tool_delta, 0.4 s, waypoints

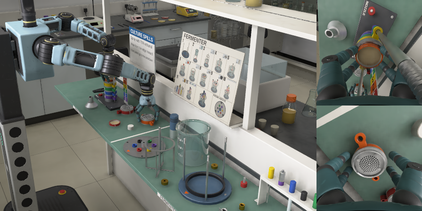R -59 900 1870, 0 100 0, -99 0 -17, 77, tips 18 -46 131, 19 47 131, -19 47 131, -19 -47 131. L -284 772 2140, 0 100 0, 63 0 78, 41, tips 19 28 130, 19 -29 131, -19 -29 131, -19 28 131. Base. Camera 925, 0 41 91, 100 0 0

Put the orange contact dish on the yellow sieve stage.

R500500501500500500487t500507500i500494500m500494500r500505500 L500500499500500500502t500502500i500498500m500498500r500502500 B500500500
